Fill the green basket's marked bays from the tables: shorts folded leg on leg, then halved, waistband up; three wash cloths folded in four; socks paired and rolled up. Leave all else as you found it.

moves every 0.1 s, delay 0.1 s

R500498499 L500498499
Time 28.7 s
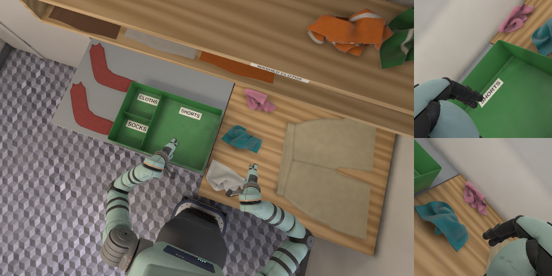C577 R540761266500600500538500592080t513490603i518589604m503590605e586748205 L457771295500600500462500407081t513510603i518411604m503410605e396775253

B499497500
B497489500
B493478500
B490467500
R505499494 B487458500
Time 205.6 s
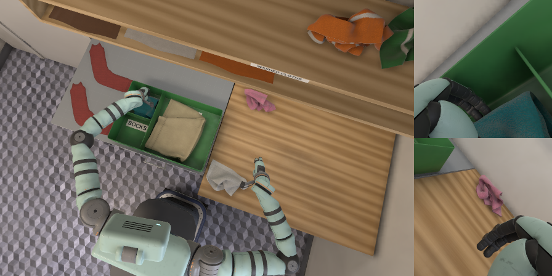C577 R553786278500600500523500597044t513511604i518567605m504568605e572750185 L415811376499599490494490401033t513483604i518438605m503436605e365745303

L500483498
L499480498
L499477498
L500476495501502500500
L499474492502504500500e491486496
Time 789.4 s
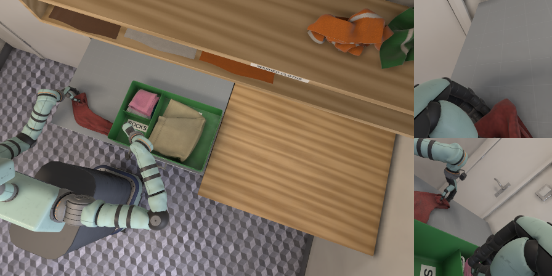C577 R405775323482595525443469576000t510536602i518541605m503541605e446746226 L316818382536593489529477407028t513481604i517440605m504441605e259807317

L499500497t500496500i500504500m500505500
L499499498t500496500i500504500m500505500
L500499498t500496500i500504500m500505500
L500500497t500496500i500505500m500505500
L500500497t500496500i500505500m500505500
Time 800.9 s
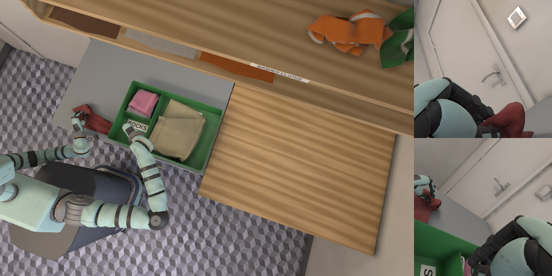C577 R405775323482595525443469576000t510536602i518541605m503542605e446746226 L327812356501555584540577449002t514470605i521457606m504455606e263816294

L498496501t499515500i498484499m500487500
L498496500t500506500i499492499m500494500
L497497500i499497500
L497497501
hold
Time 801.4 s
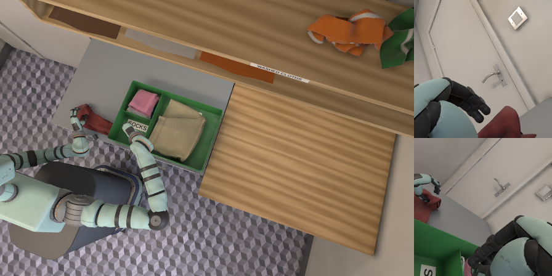C577 R405775323482595525443469576000t510536602i518541605m503542605e446746226 L326811356501555584540577449033t513484604i518437605m503438605e262816294

hold
hold
hold
L501497497499500499500
L502496494499501498500
L502495493499501498500
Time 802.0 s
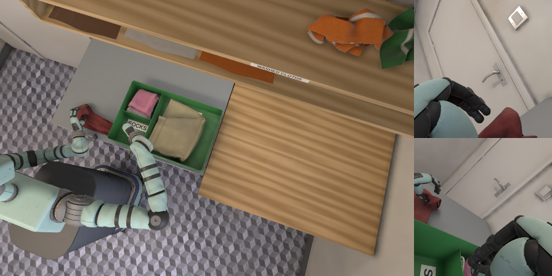C577 R405775323482595525443469576000t510536602i518541605m503542605e446746226 L327810356502555583540576449033t513483604i517438605m503438605e262816294

L502495493498501499500
L503495493498501499500
L503495493498501498500
L502495493498501498500
L502496494499501499500
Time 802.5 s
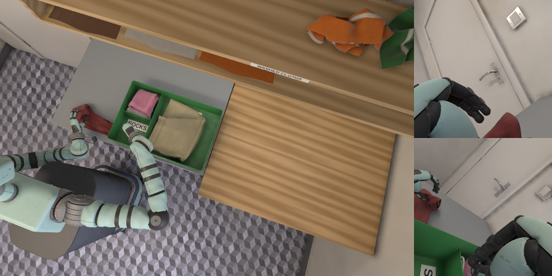C577 R405775323482595525443469576000t510536602i518541605m503542605e446746226 L329808352505558581542573445033t513483604i517438605m503438605e264817292

Rt499502500 L501497496
hold
hold
hold
L497492500495504500500t500503500i500497500m500497500e496499507
L496486501491507499500t500509500i500491500m500491500
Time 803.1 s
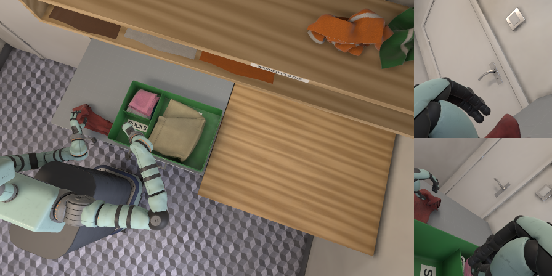C577 R405775323482595525443469576000t510536602i518541605m503542605e446746226 L330808351506559581541572444033t513483604i517438605m503438605e264817291

L495484501490508499500t500514500i500486500m500486500
L495483500490508500500
Rt500501499 L495484501490508500500t500507500
L496485502490509499500
L496487502489509499500
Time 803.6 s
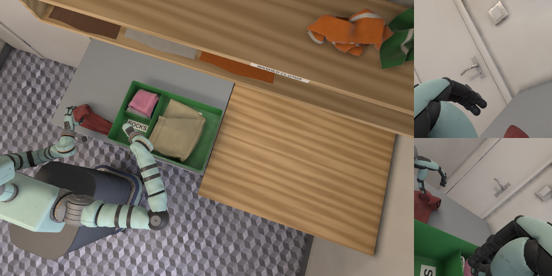C577 R405775323482595525443469576000t510536602i518541605m503542605e446746226 L328800351517573566532559426060t513497604i517424605m503424605e262817294

L495489502489509500500e501498505
L495490502491511502500
L496492502494512504500
L496493502495513505500
L496493503495514506500
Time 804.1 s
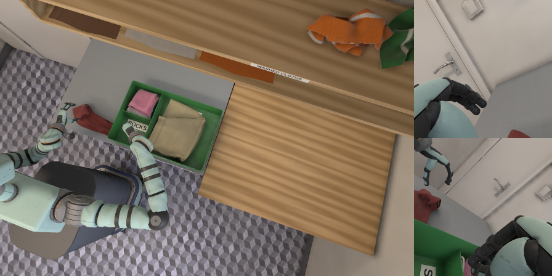C577 R405775323482595525443469576000t510536602i518541605m503542605e446746226 L326796352527584547514545412061t513498604i517424605m503424605e261816297

L497494504495514506500
L497494504495514506500e494495516
Rt499501500 L497494504495514506500
L497494505495515506500
L498494505495515506500
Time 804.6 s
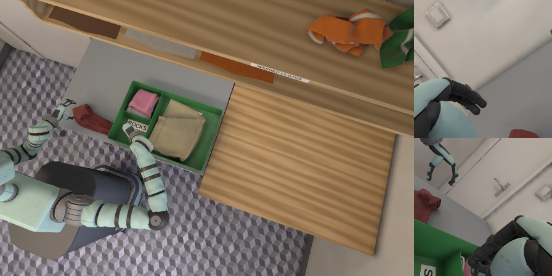C577 R405775323482595525443469576000t510536602i518541605m503542605e446746226 L325793354527591533487537408061t513498604i517424605m503424605e258813304

L497495505495515506500
L497496505495515506500
L498497505495515506500e496490518
L498497505495516506500
L497497504496516505500
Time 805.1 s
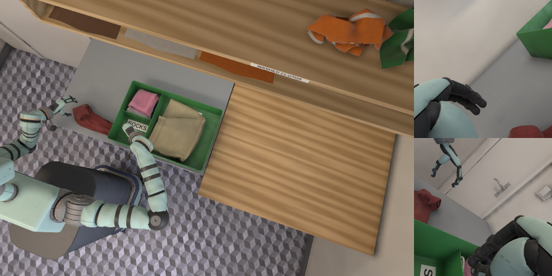C577 R405775323482595525443469576000t510536602i518541605m503542605e446746226 L325792357522596515454523415061t513498604i517424605m503424605e257809312

L497498503500516503500
L497498503504517502500
L496499503504517502500
L496500503504517501500
L497499503505517501500
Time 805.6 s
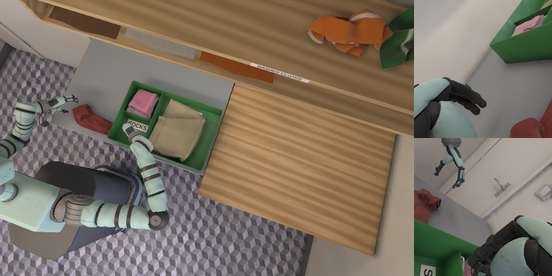C577 R405775323482595525443469576000t510536602i518541605m503542605e446746226 L323791359518598509427520434062t513498604i517424605m503424605e251805319

L497499503505517501500e494497503
L497500504504517501500
L497500503504517501500
L497499503505517501500
L497500502505517502500
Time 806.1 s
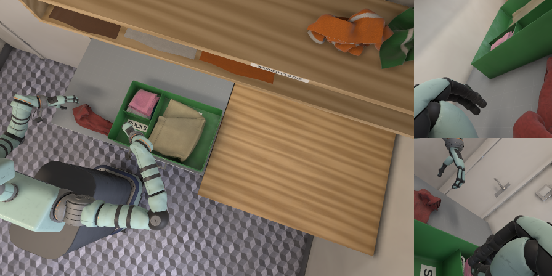C577 R405775323482595525443469576000t510536602i518541605m503542605e446746226 L322792361520597512410522464062t513498604i517424605m503424605e246802321

L497500502504517502500e499495506
L497499503504517501500
L497500503504517500500
L497500502503516500500
L497500502502516499500
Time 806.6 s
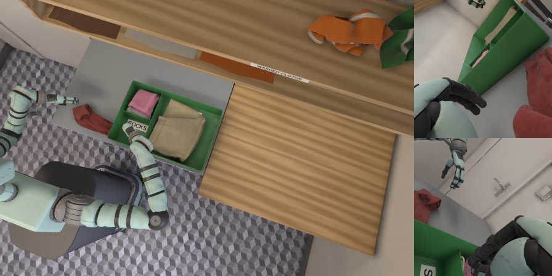C577 R405775323482595525443469576000t510536602i518541605m503542605e446746226 L321792363521597513403522494062t513498604i517424605m503424605e244799324

L497501502501517497500
L497501502500516496500e505497504
L497501503500516497500
L497502503501516497500
L497502502501515497500
